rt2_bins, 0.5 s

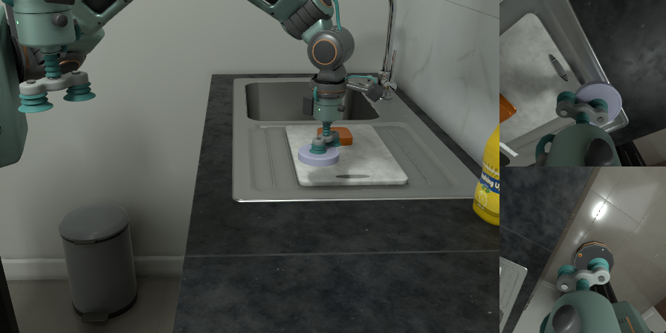R 533 24 1164, 0 0 -100, 0 -100 0, 40. L 504 550 942, 1 0 -100, 0 -100 0, 0. Camera 1021 -206 1325, -62 66 -42, 73 69 0

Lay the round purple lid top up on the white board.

0 128 128 128 128 128 128 0 109 215 120 130 128 128 255
